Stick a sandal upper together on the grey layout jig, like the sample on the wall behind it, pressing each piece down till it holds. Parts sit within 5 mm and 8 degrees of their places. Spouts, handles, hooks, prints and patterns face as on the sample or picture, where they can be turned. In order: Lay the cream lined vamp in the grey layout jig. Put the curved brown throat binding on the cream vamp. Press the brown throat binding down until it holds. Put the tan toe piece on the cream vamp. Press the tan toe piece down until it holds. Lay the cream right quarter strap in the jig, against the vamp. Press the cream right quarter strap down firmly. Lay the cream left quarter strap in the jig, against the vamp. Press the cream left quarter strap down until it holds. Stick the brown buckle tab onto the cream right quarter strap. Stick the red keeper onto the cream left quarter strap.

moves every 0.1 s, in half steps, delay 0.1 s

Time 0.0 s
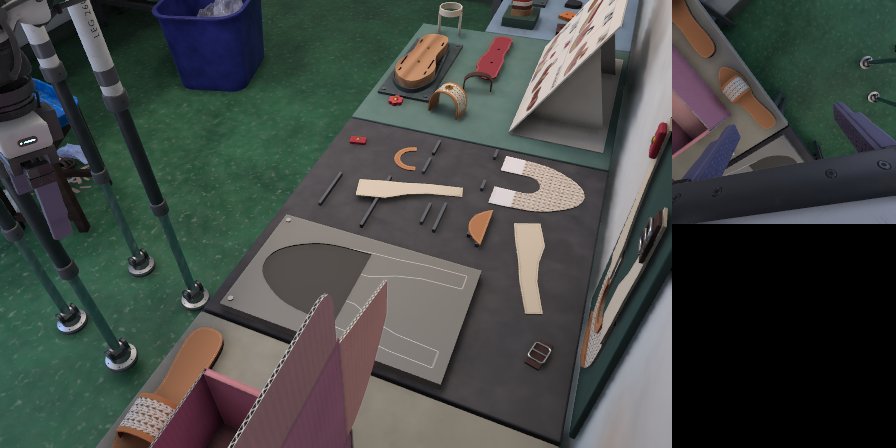C544 R407607372494599489433505574110e440560463

hold
B501501500
B503505500
B506510500
B509516500
B512521500
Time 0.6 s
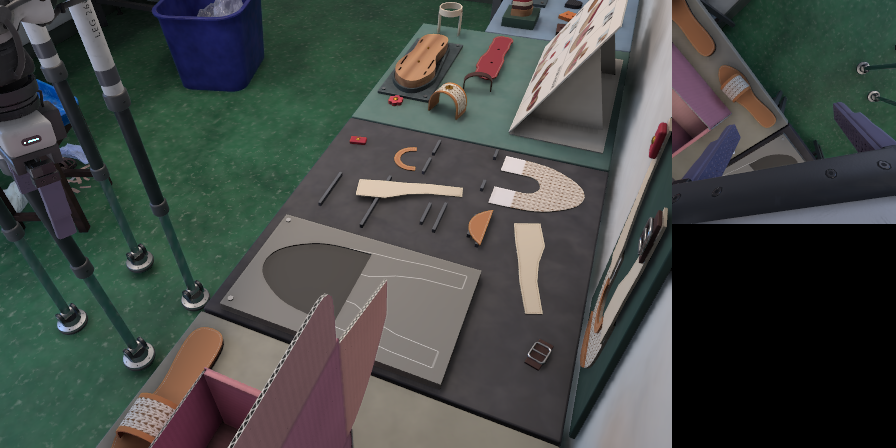C544 R409607373494599489433505574110e444560464

B514526500
B517530500
B519534500
B522537500
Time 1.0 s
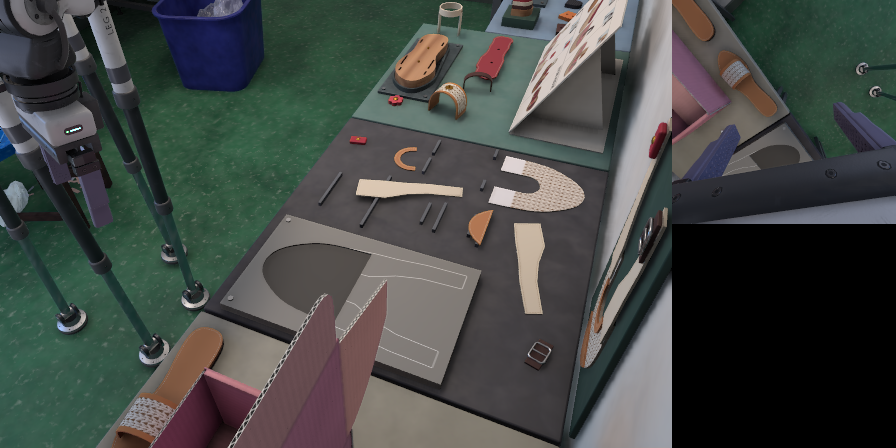C544 R420607377494599489433505574110e456560469

B523540501
B525543501
B526545500
B527546500
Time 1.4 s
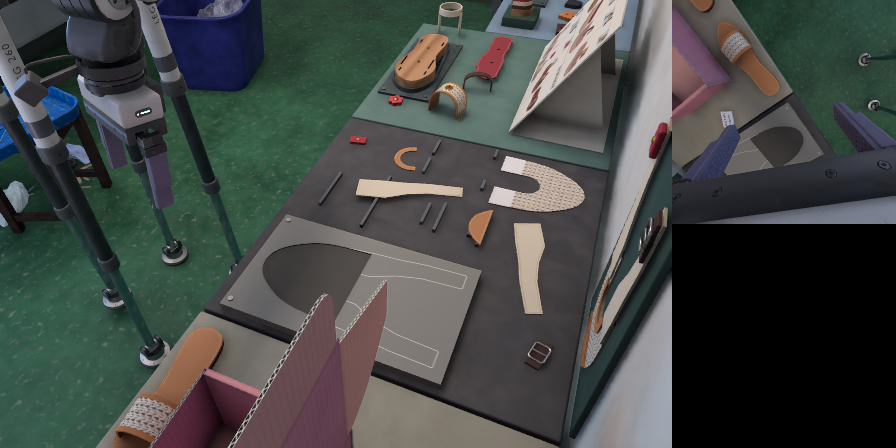C544 R438607385494599489433505574110e474560477

B527547500
B527547501
B526547500
B526545500
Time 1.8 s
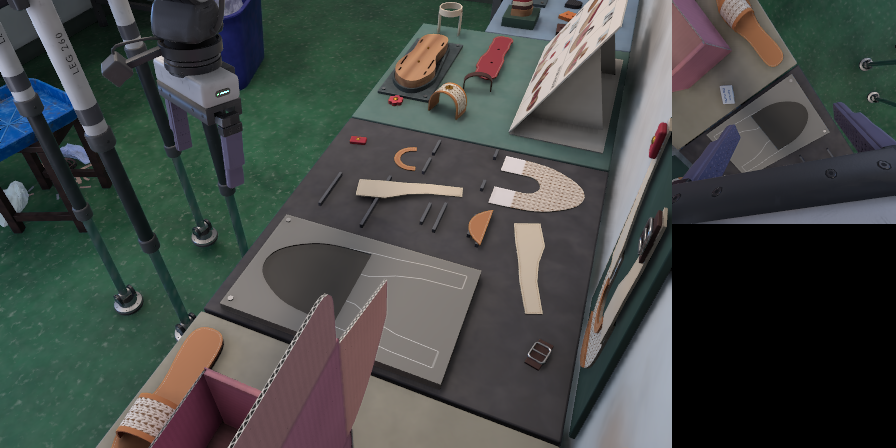C544 R459607393494599489433505574110e494560485

B525543500
B524541501
B522538500
B520535500
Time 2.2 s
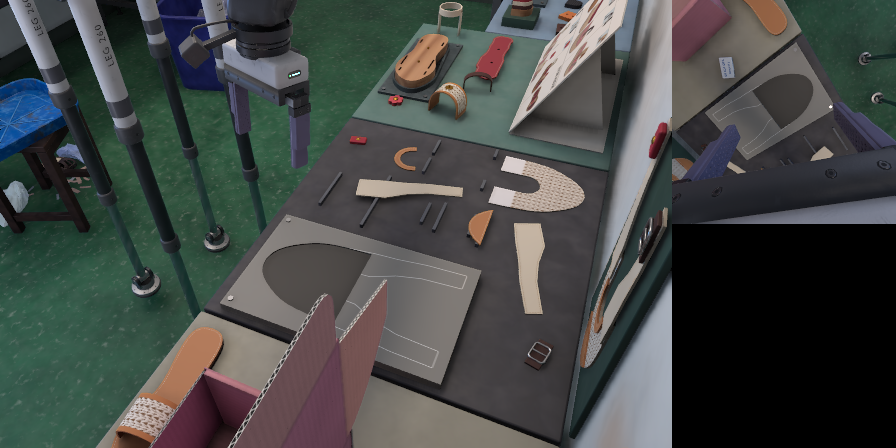C544 R477607400494599489433504574110e512560493

B517531500
B515527501
B512522500
B510517500
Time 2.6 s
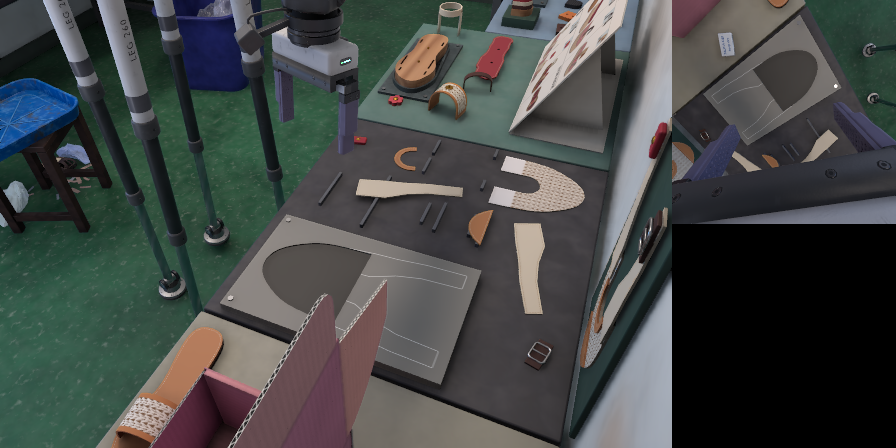C544 R490607406494599489433504574110e524560498

B507512500
hold
hold
hold
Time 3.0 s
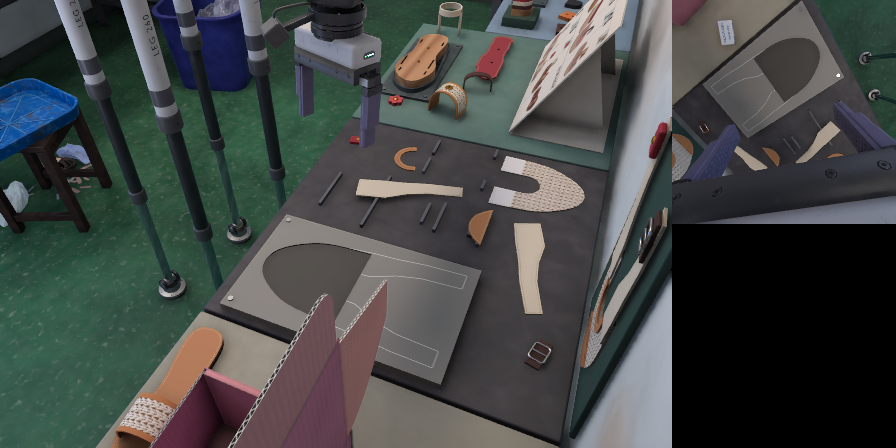C544 R495607408494599489433504574110e527560499

hold
hold
hold
R500504500
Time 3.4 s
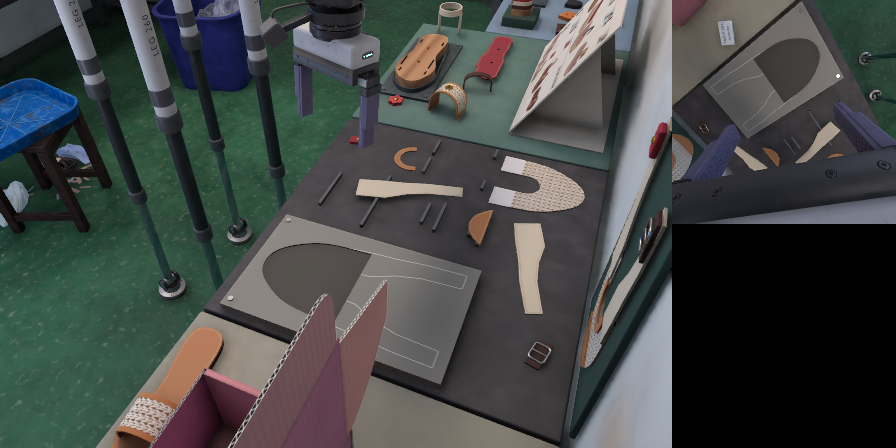C544 R494607408494599489433504574110e527560499

R500514500e500516500
R500532500e500532500
R500548500e500546500
R500558500e502550500
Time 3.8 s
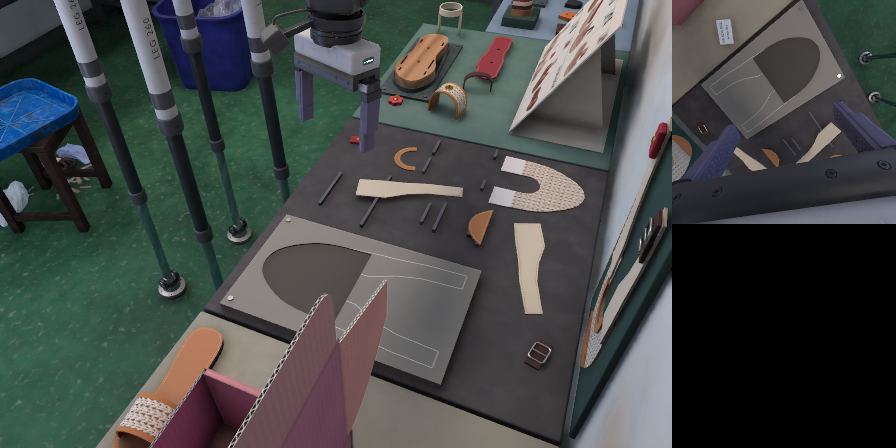C544 R494612408494599489433504574110e527565499

R500550500e502546500
R500540500e500538500
R500538500e500538500
R500538500e500538500
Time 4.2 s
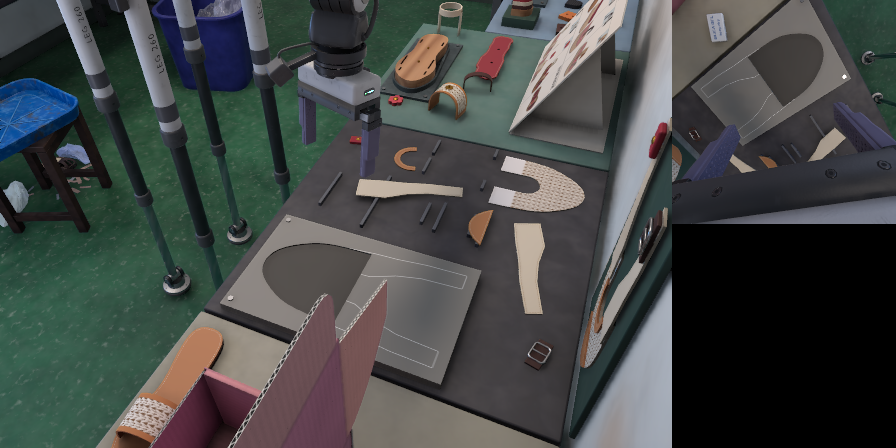C544 R494622408494599489433505574110e527574499

R500536500e500538500
R500536500e498538500
R498538500e498542500
R500532500e498540500
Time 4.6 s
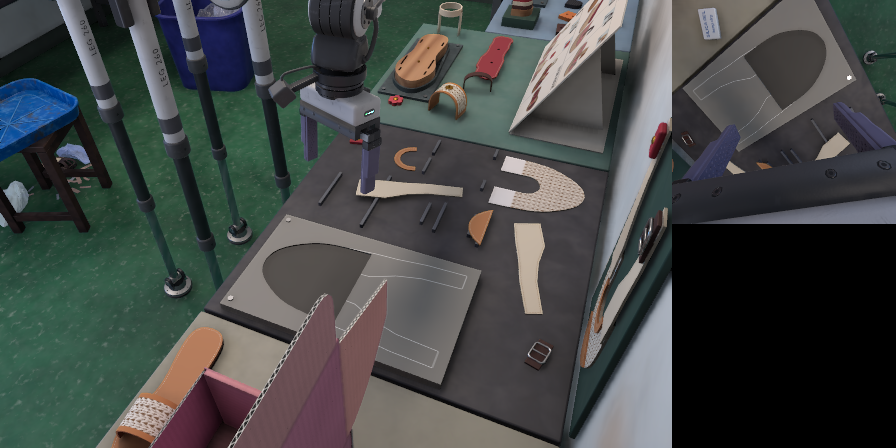C544 R494629408494599489433505574110e527582499

R500518500
hold
hold
hold
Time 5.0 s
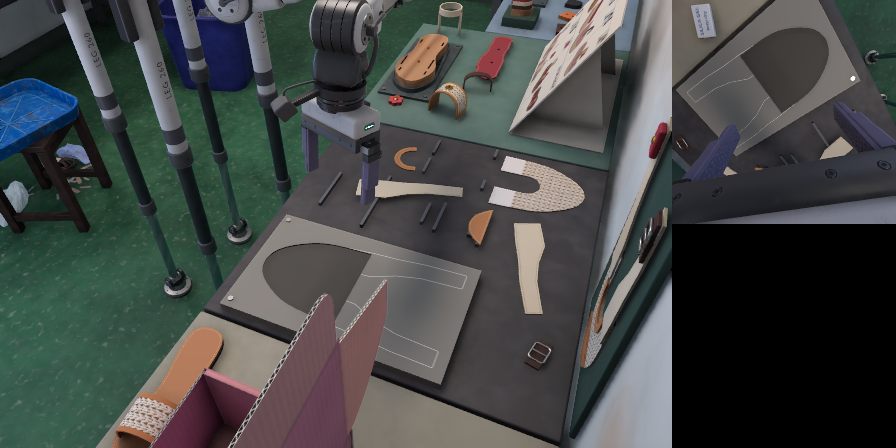C544 R494632408494599489433505574110e527585499

hold
hold
R512504505500490500500
R525510510502480500460
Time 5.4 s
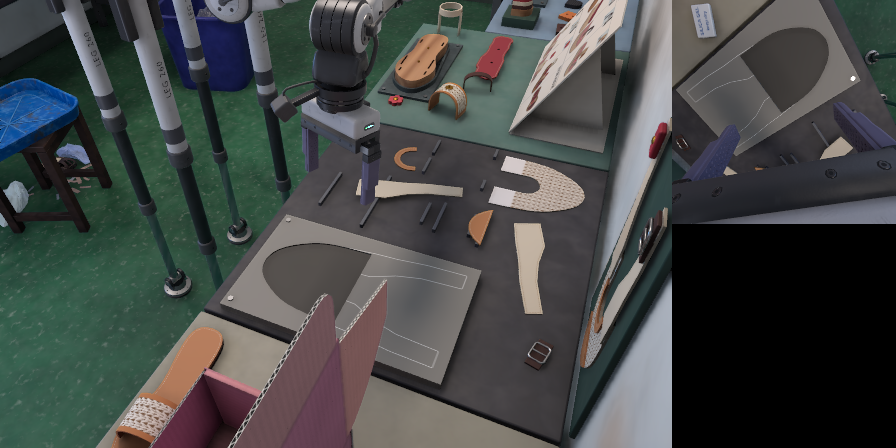C544 R494632408494599489433505574110e527585500

R543516517502470500460
R553520522502464498460
R558522526502460498500
R560522526502458500463
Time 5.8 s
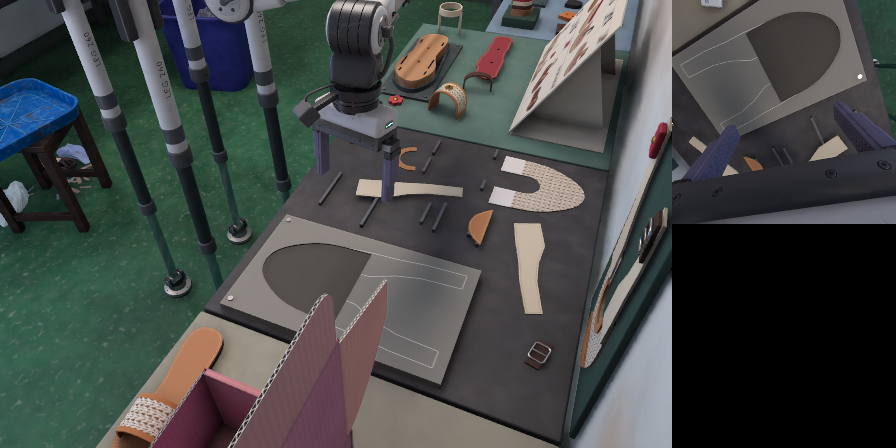C544 R504636412498599489416504554090e529585505

R562524526504458500500
R564524529504458500500
R562524528502460500500
R562524528502460500500
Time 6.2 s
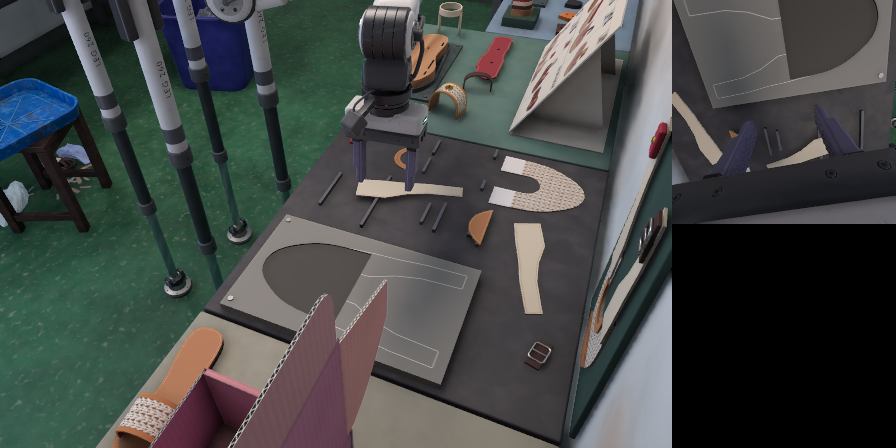C544 R515640417500600491405503531067e531586512

R562524526502460500500
R562524526504458500500
R562524528504458500500
R562522526504460500500
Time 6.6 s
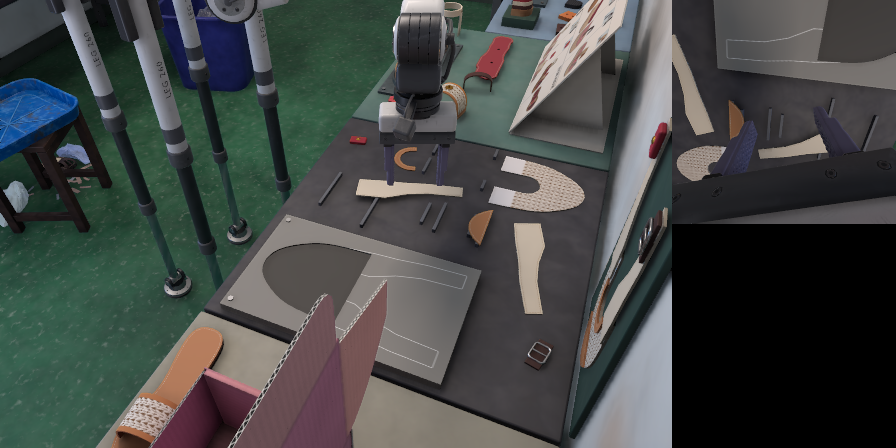C544 R528645422502600493400502503067e533587517

R562522528502460500500
R562522526502460500500
R562524528502460500500
R562524526502460500500
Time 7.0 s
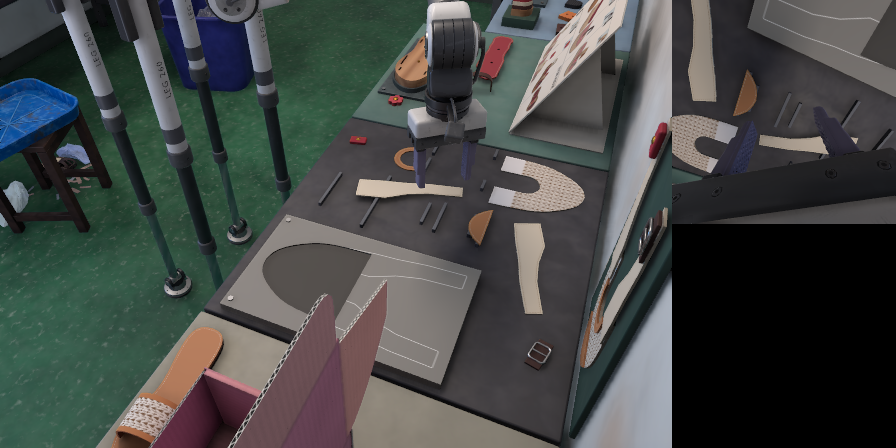C544 R540649427503600495403502476067e533588521

R560524528502458502500
R560524526502458502500
R560524528502460502500
R560522526502460502500
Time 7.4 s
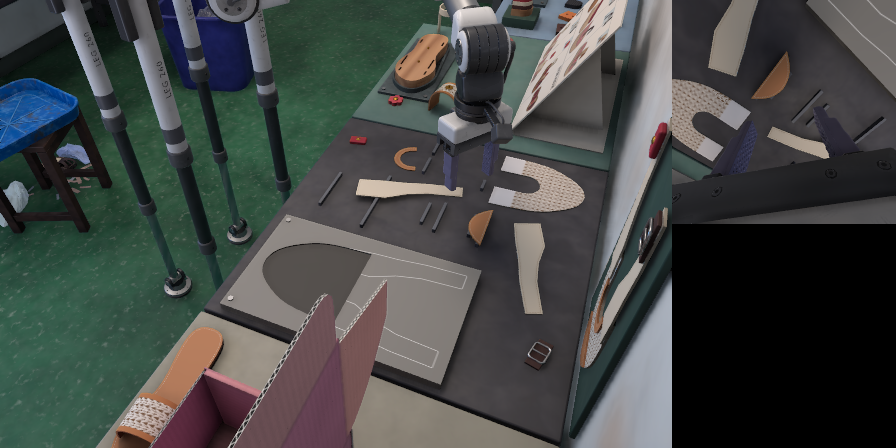C544 R554655433503600498416501446067e534590523

R560522528502460502500
R560524526502458502500
R560528526502458500500
R560532526502460500500
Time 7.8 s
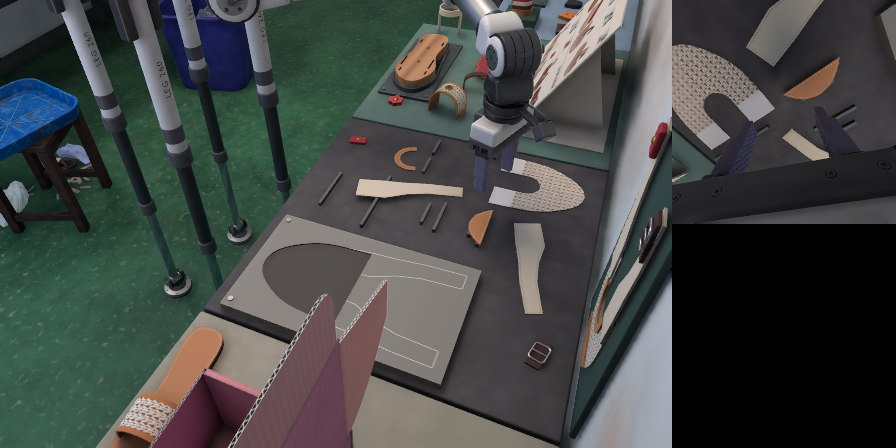C544 R565659438502600499432500427067e535593524

R556538526500462502500
R548544524500462502500
R537550517500468502500
R523546510500478500500
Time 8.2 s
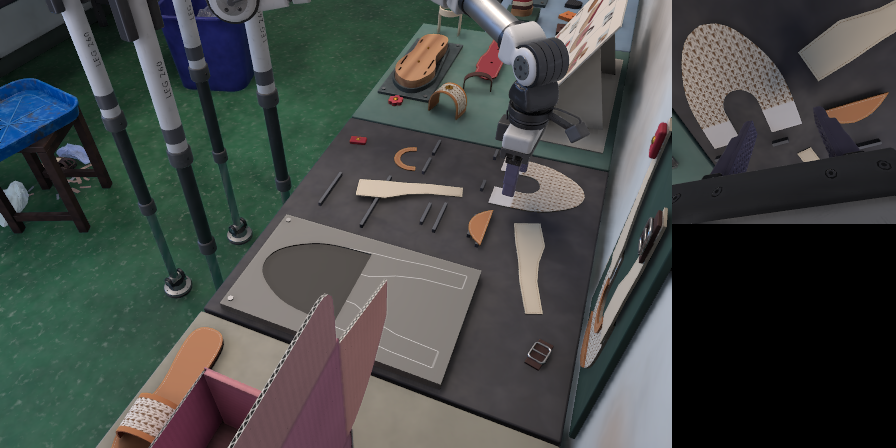C544 R576668443500600500456500410067e535598523

R512528505500488500500
R504510502
hold
R500500500
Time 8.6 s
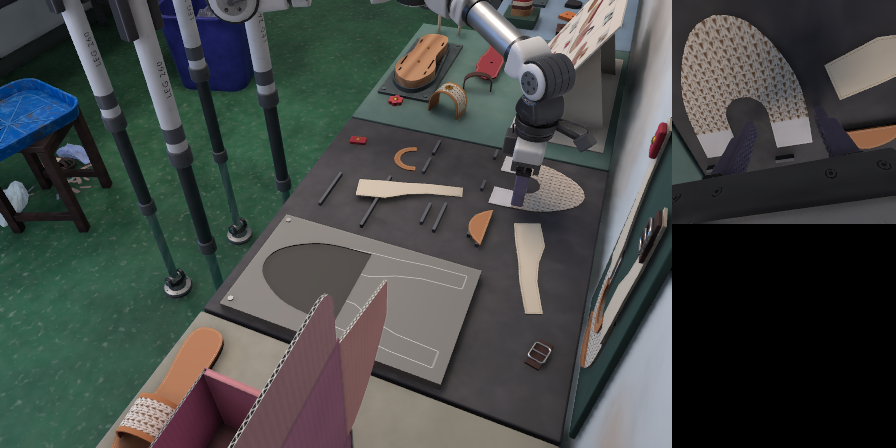C544 R577672444500600500461500408067e535600522

hold
R498508498500502500500
R494522496502504500500
R492530493
R494528496
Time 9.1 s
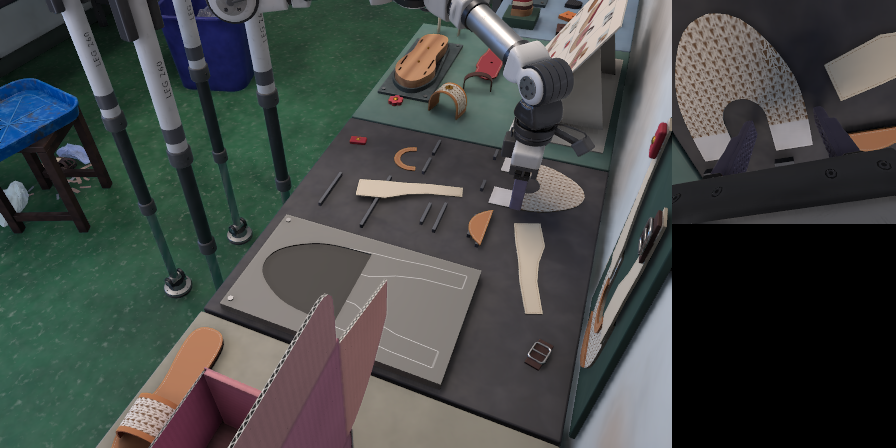C544 R577675443500600501459501409067e535602521

R498518498
hold
R500506500
hold
R500506500500500500477
hold
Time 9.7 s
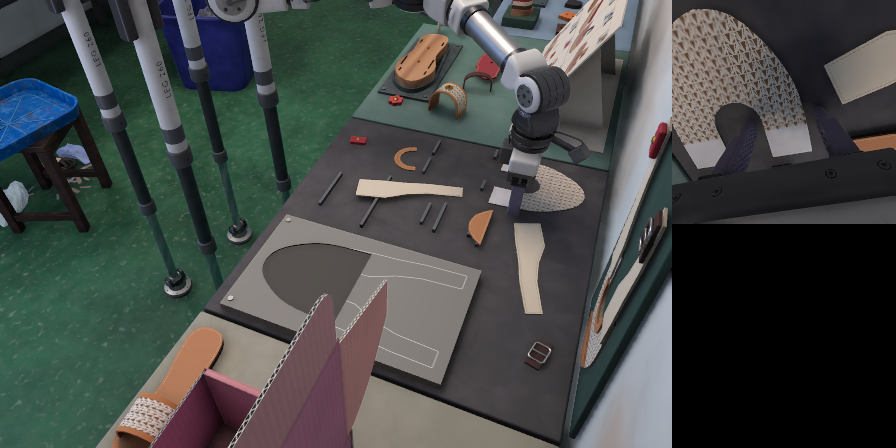C544 R576677443500600500459500409067e535603521

hold
hold
hold
hold
hold
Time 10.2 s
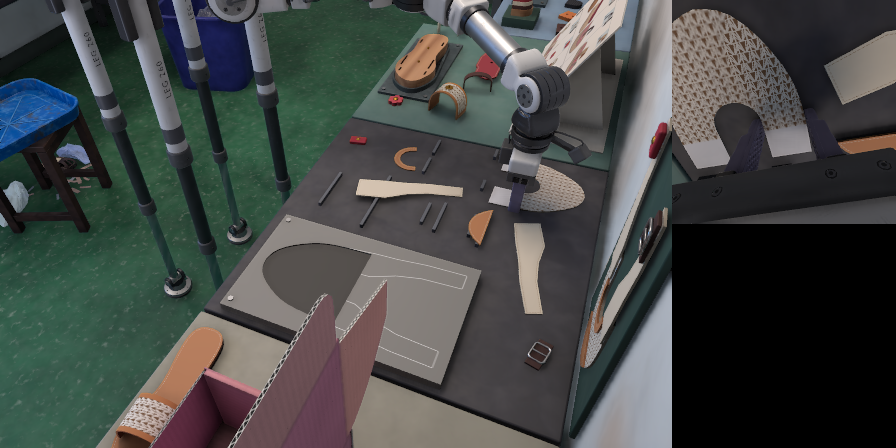C544 R576677443500600500459500409048e535603521

hold
R500506500500500500495
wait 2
R498470500500504500500
R494438498500508500500
R486424493500520500500
R477442490500530500500
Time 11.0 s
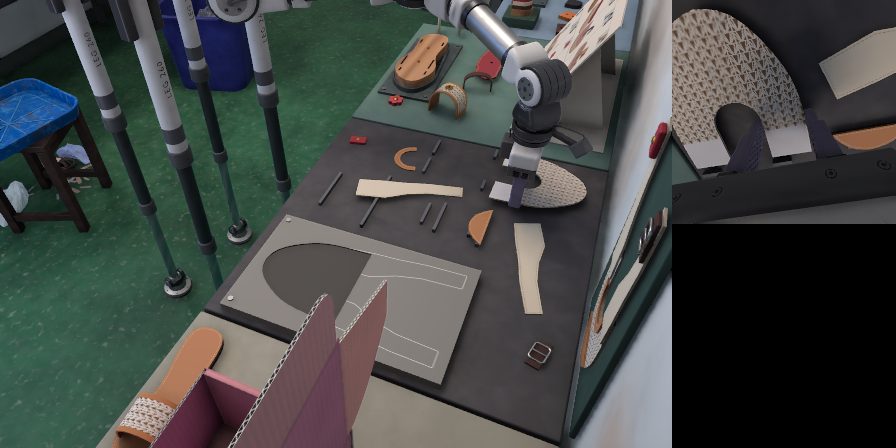C544 R576669442500600500456500410048e535598522

R469468488500538500500
R465482485500540500500
R461494483500542500500
R459498483500542500500
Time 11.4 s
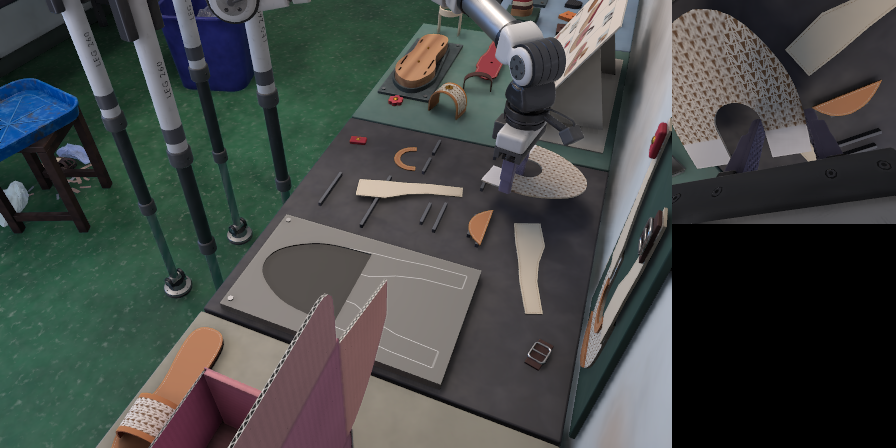C544 R568663439501600500431501427048e535595523

R459502483500542502500
R461500483500542502500
R461500483500542500500
R459500483500542500500
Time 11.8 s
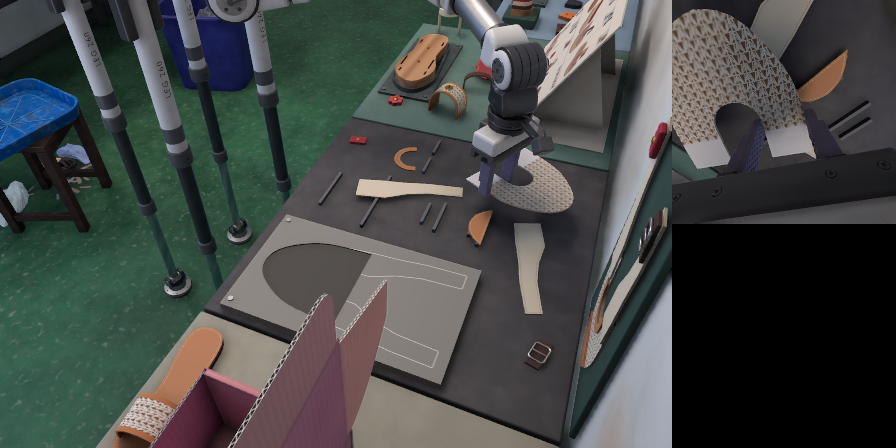C544 R561663437500600500415500447048e535595522

R461500483500542500500
R461500483500542500500
R459500483500542500500
R459500483500542500500
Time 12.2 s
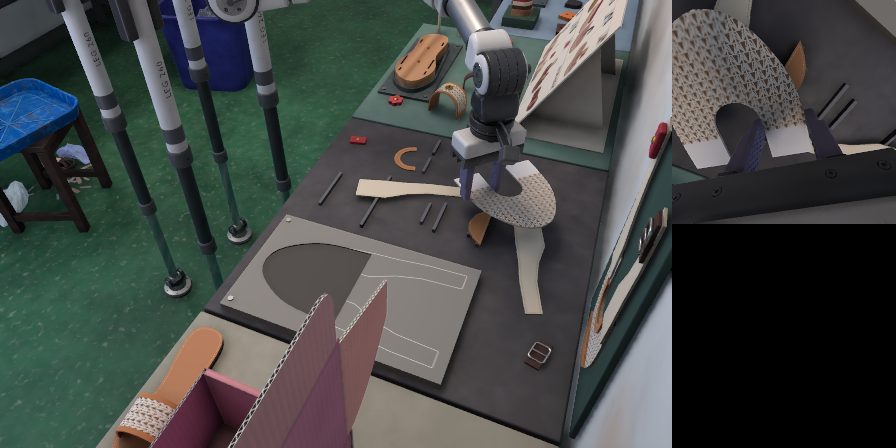C544 R554663433500600500403500474048e534595521

R459500483500542502500
R461500483500542502500
R461500483500540500500
R461500483498540500500
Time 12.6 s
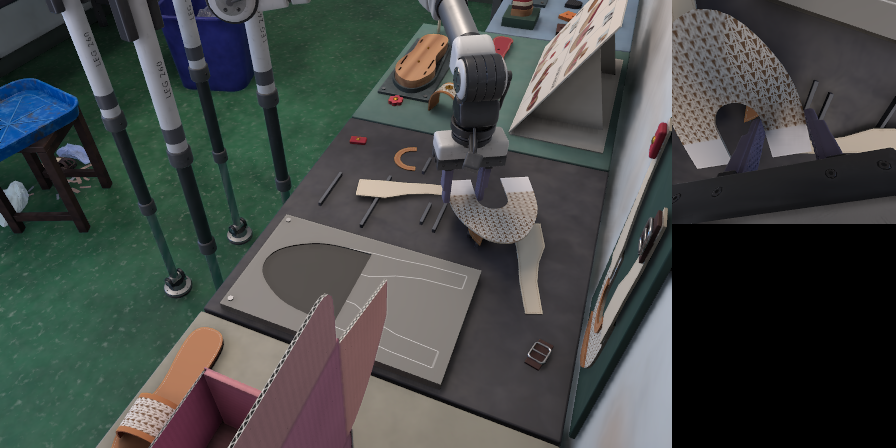C544 R545663430500600500400500503048e534595519

R459500483498542500500
R459500483500542500500
R459500483500542500500
R461500483500542500500
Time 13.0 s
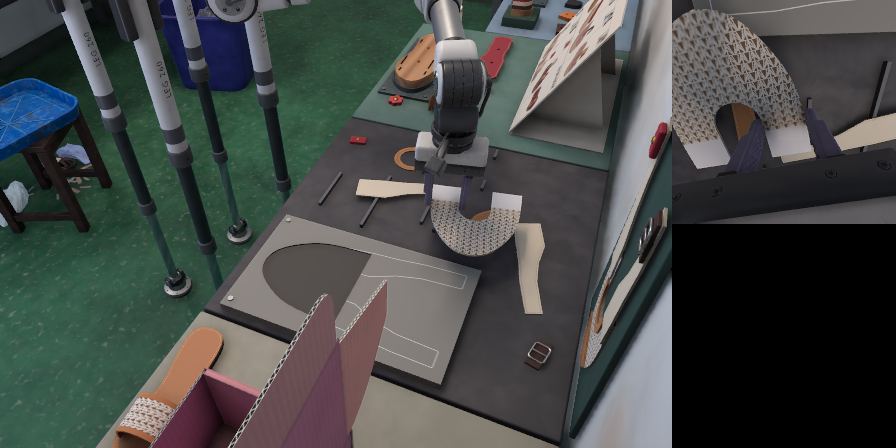C544 R537663427500600500405500532048e534595516

R461500483500542500500
R459500483500542500500
R459500483500542502500
R461500485500542502500
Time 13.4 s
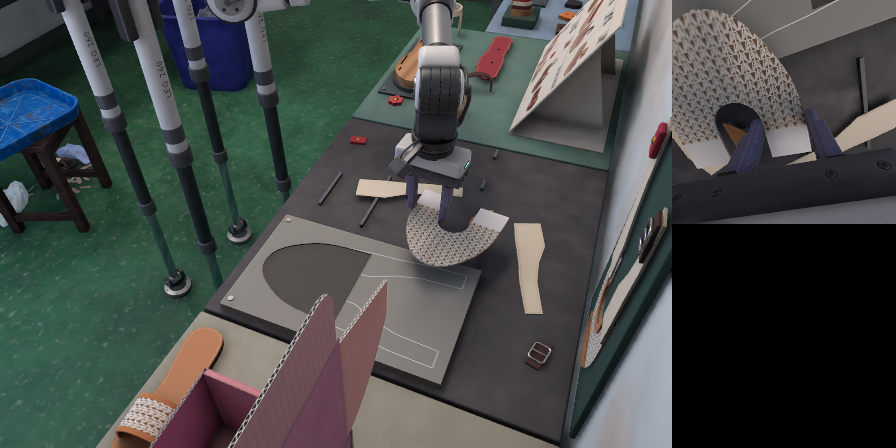C544 R528663423500600500421500561048e533596513

R461500483500542500500
R461500483500540500500
R459500483500540500500
R459500485500542500500
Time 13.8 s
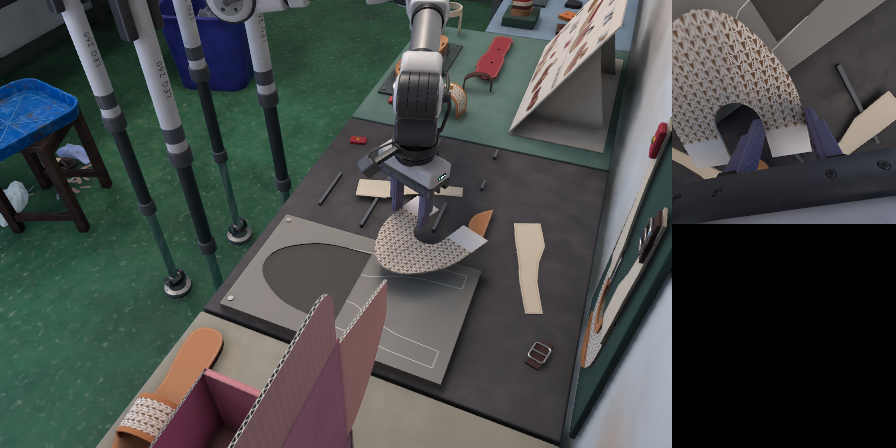C544 R520663420499600500441499581048e532596509

R459500483500542500500
R461500483500542500500
R461500483500542502500
R461500485500542502500
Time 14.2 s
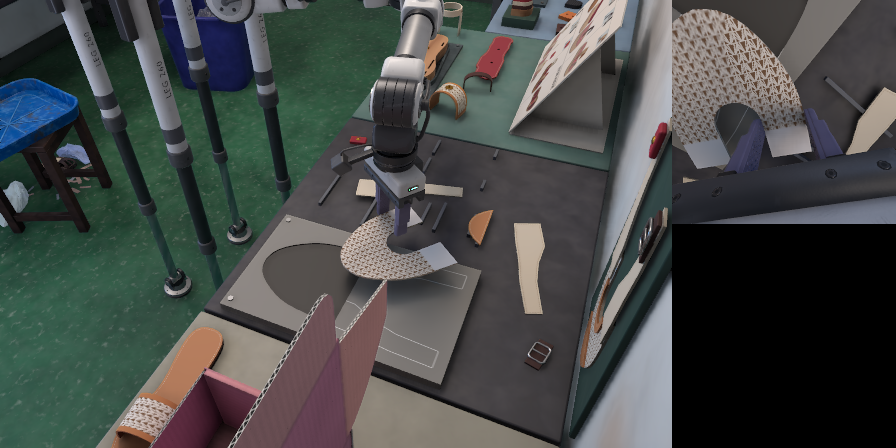C544 R513663417500600500464499593048e531597505

R459500483500542500500
R459500483500542500500
R461500483500542500500e492508475
R461500485500542500500e492512475
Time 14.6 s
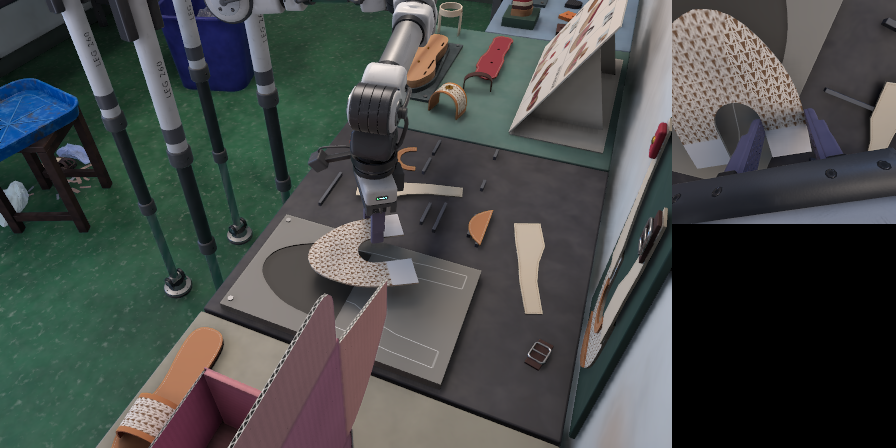C544 R505663414499600501493499600048e530598500

R459502483500542500500e492510477
R461504483500540500500
R465510485500540500500
R469518488500538500500
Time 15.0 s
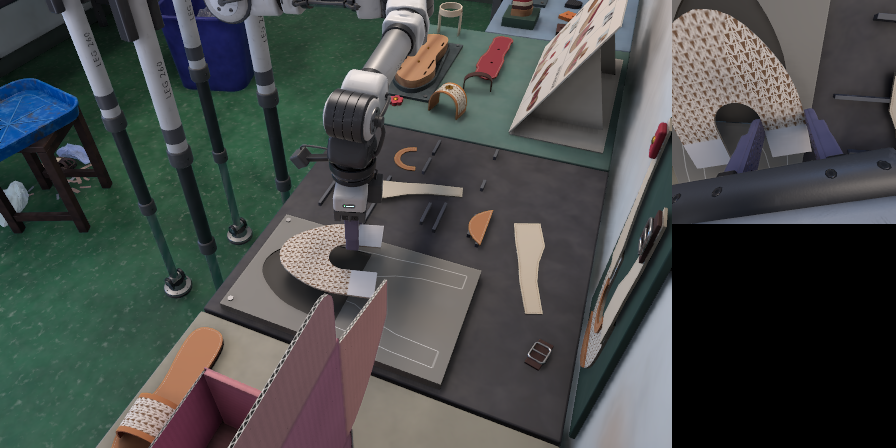C544 R498663411500600501521499598048e527599495

R475522490500532502500
R482524493500522502500
R492516497500512500500
hold
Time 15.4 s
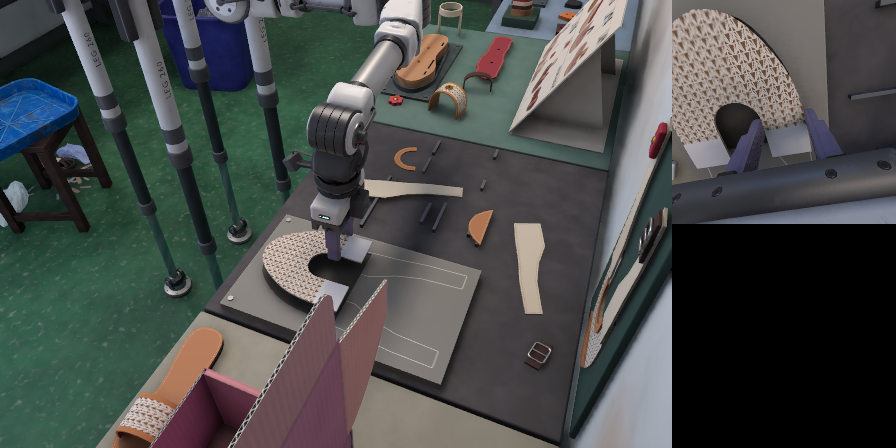C544 R493668409499600502540499591048e526602492

hold
hold
hold
R500512498498500500500
R498522496
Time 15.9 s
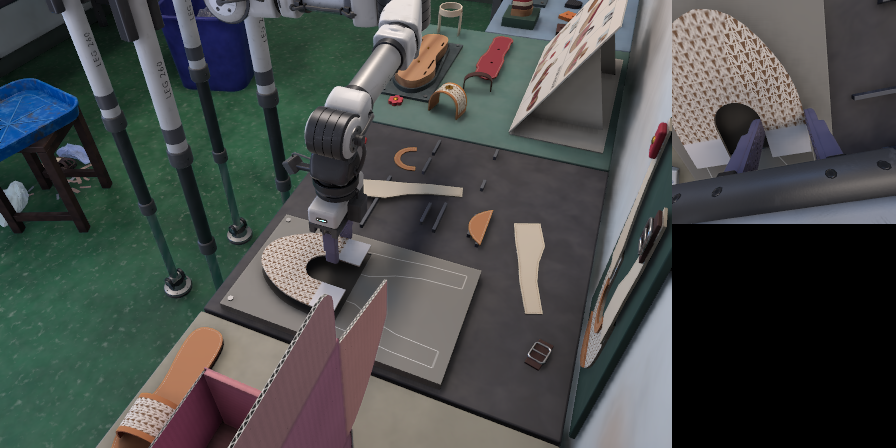C544 R493668409500600501541499591048e526602492

R498526496
R500520498
R500512500
hold
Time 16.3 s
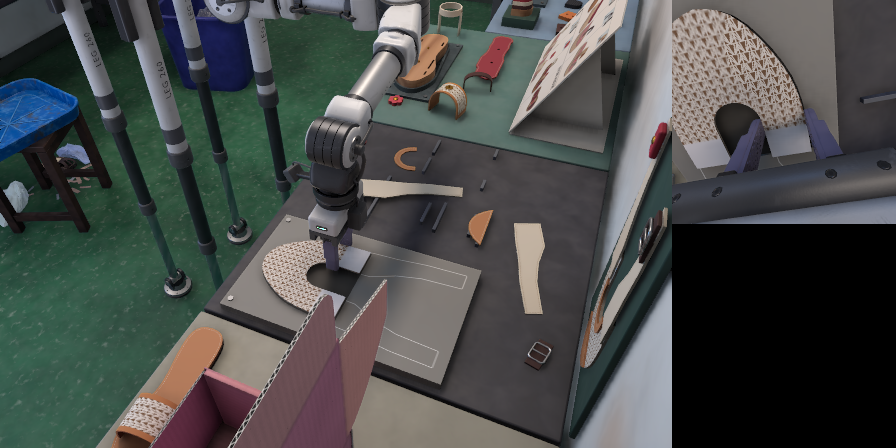C544 R493673408500600501541499591048e526604491

hold
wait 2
R498500500500498500500
hold
hold
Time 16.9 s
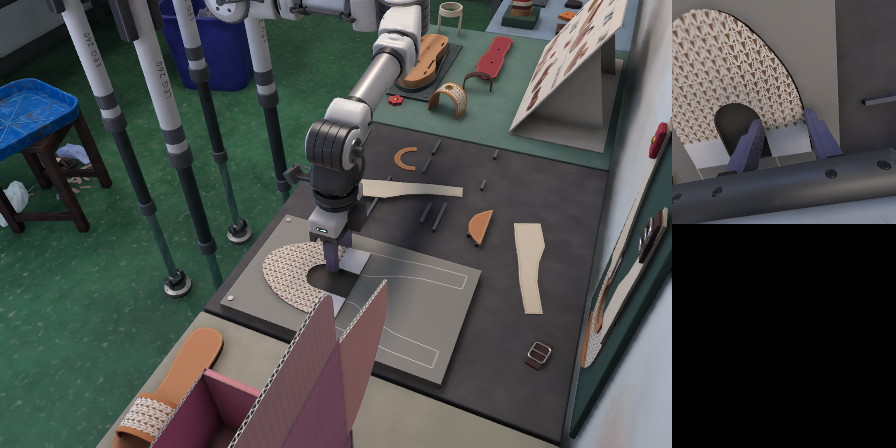C544 R493673408500600501540500591048e526604491

hold
R502498502
R502500502500502500500
hold
R500500500
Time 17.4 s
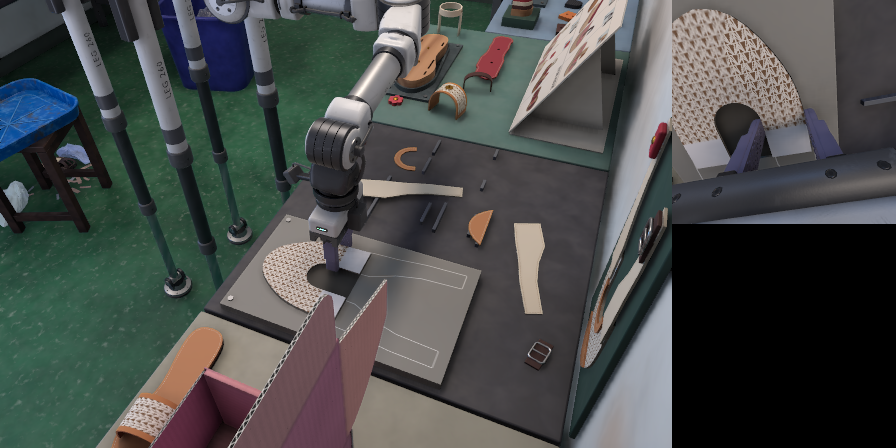C544 R493673409500600501541500591048e526604492

hold
hold
R500500500500500500512
hold
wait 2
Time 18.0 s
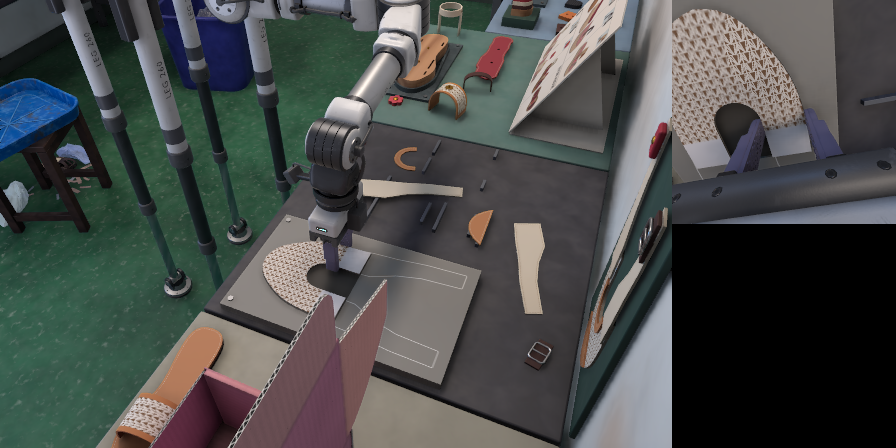C544 R493673409500600501541499591055e526604492

hold
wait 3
R500476500
R500452502500498502471
R503444512502488506500
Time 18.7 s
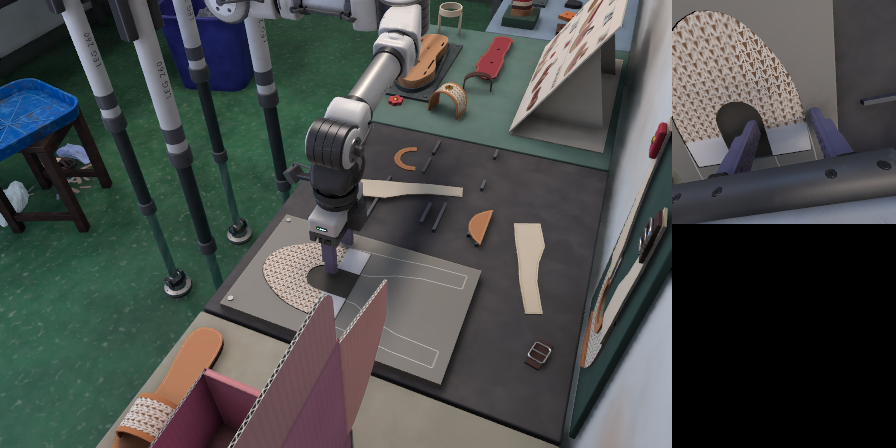C544 R493670409500600501541500591060e527602492

R508458527503476510500
R515476541505468516500
R517486549505466518500
R518494555505464518500
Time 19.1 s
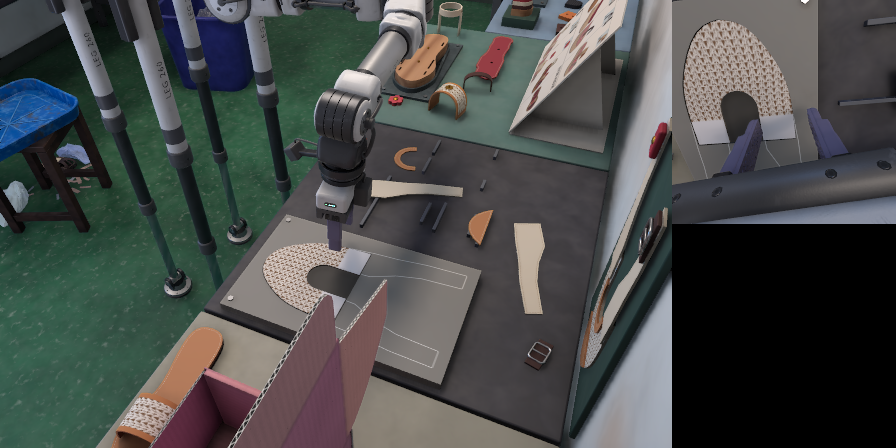C544 R495662416490599502523500597032e530601500

R518498555503462518500
R518498553503462520500
R518498553501464520500
R518498553499464518500
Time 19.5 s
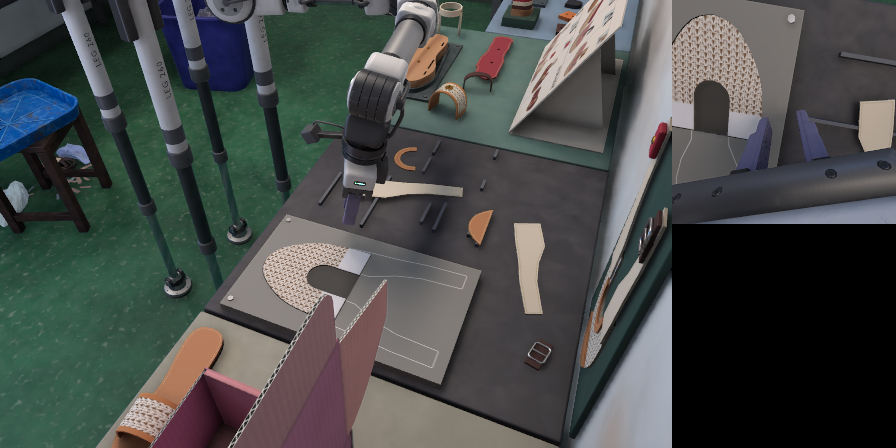C544 R499662427477597499497500600031e534604515

R518500553499464518500
R521498550497464518500
R521500550497464520500
R521498550495462518500
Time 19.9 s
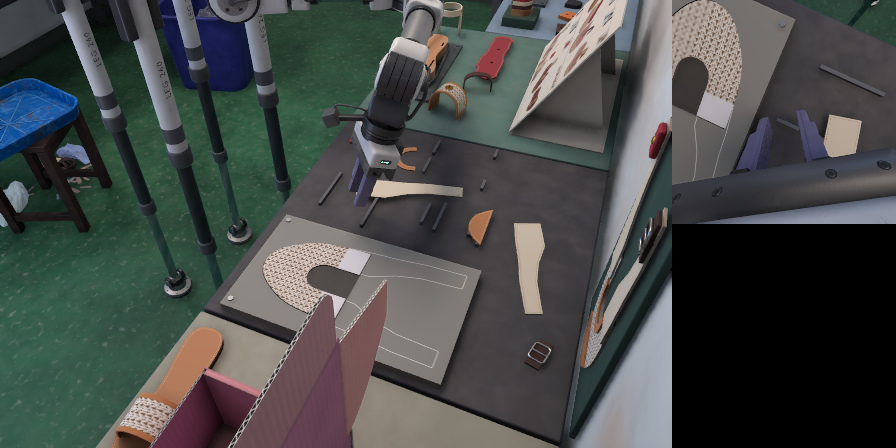C544 R503662437466593490472500596031e536608533

R520498552493462518500
R521498550491464517500
R523498550491464517500
R523500550491464515500
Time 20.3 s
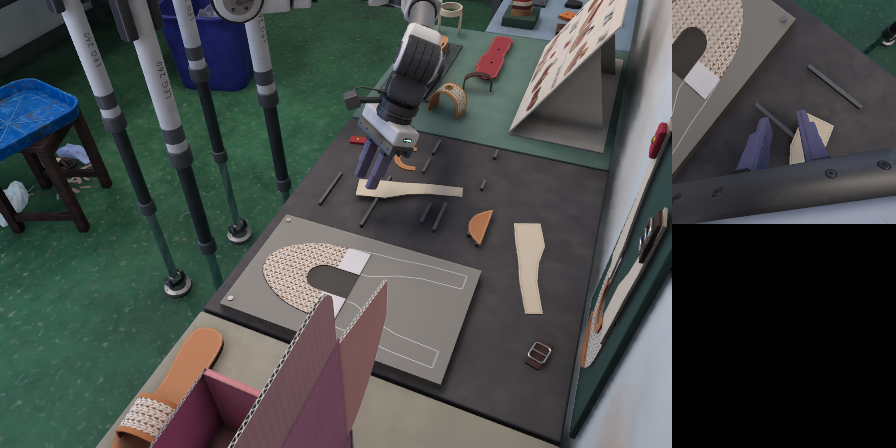C544 R506661446460589477451501587031e533614552

R523498550491464515500
R525498548489464515500
R525498548487464513500
R525500550487464511500
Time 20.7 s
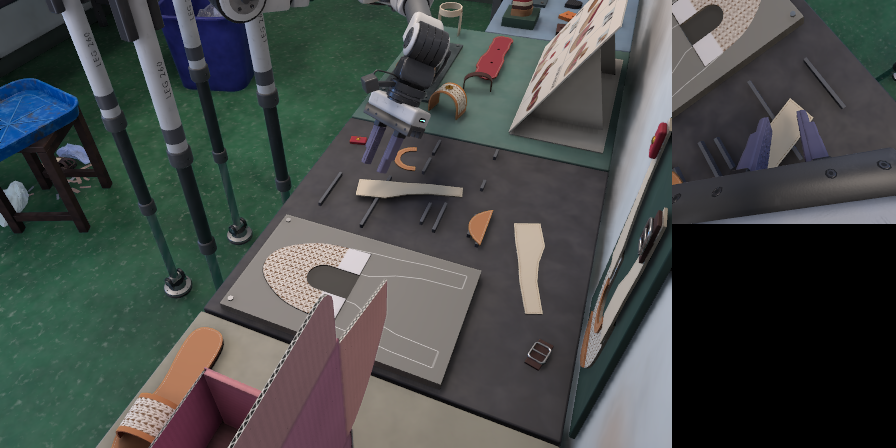C544 R511661456459582460430500572031e525620571

R525500550485462511500
R527500550485462511500
R529500550485464511500
R529502550483464509500
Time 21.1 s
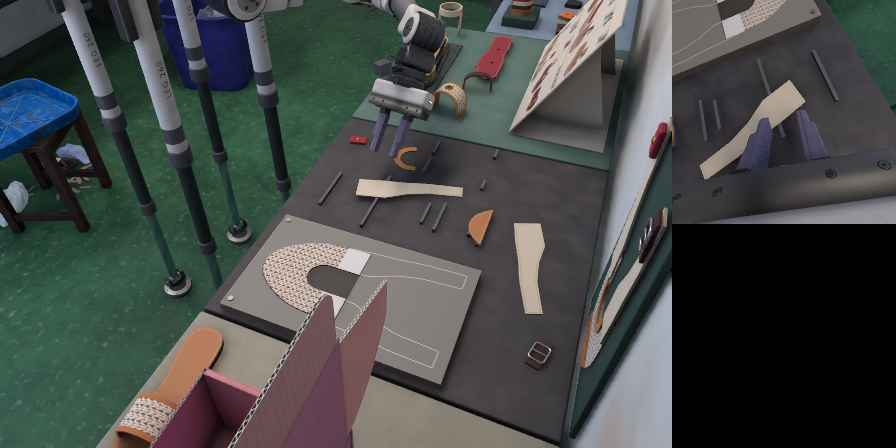C544 R516661466466574442414501551031e512627589

R529506548483464507500
R527516546483464507500
R525526542484466505500
R518536531486472503500e423550533
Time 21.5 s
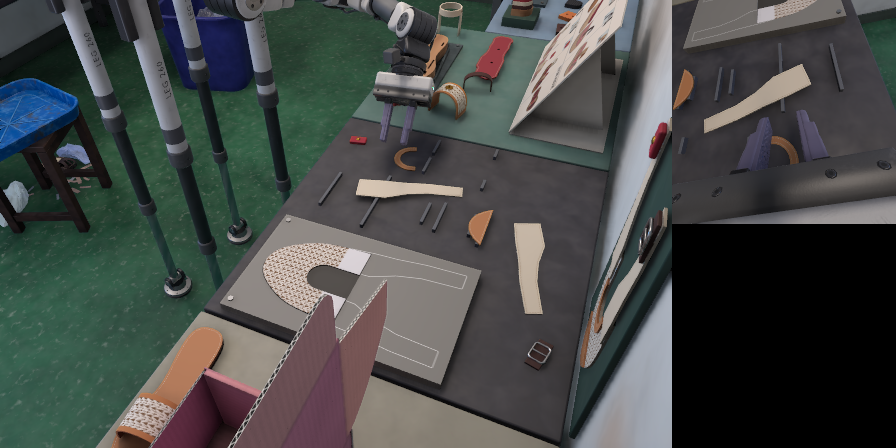C544 R522663475479565427404500528031e495635601

R511536519490480501500e443542518
R505524508496490502500
hold
hold
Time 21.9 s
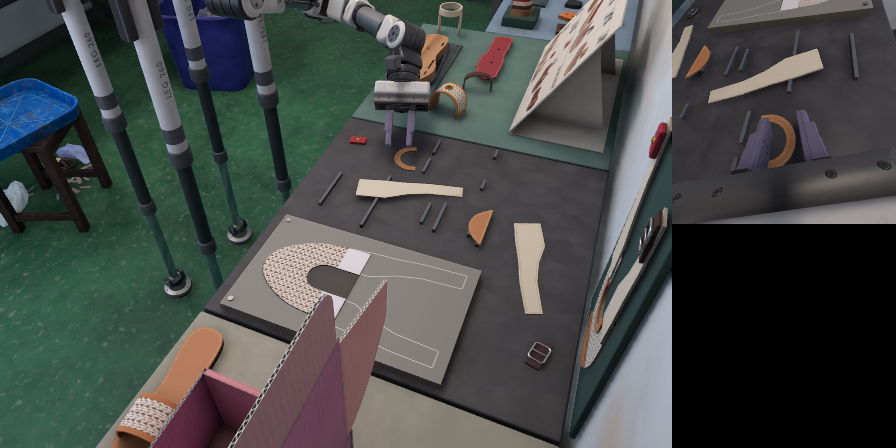C544 R524668478487560421401501516031e487641603

R500500500
hold
R500510500
R498528500502496500500
R496538500
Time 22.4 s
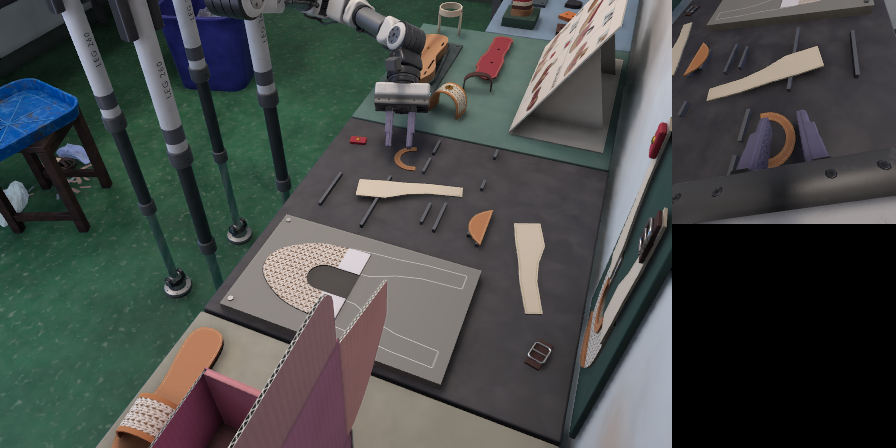C544 R524671478488560421401500516031e487641603

R496536500
R500524500
hold
hold
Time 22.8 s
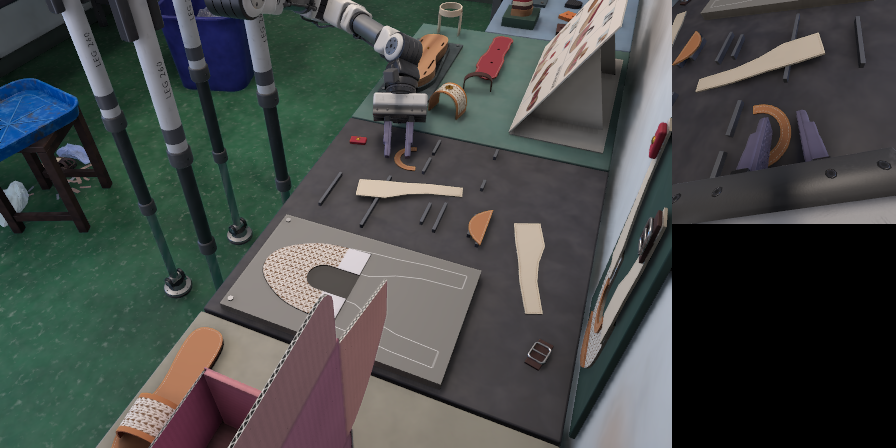C544 R523675478488560421401500515031e486643603

R500508500502500498479
hold
hold
hold
